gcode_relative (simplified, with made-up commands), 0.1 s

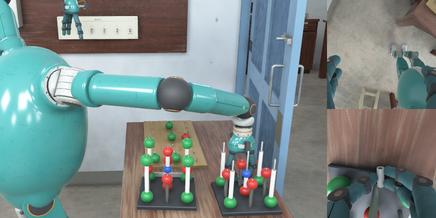R 446 -544 20, -5 -6 -100, 93 -37 -2, 7, tips 0 -14 146, 12 11 147, -12 10 147. L 294 326 389, 0 0 -100, 0 -100 0, 126, tips 0 75 145, 12 -74 147, -12 -74 147. Base. Camera -440 -1275 657, 58 74 -34, 79 -61 1

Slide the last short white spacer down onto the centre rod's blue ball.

T1 G91 G1 X-0.2 Y-0.2 Z2.2 A0.0 B0.0 C0.0 S0.0
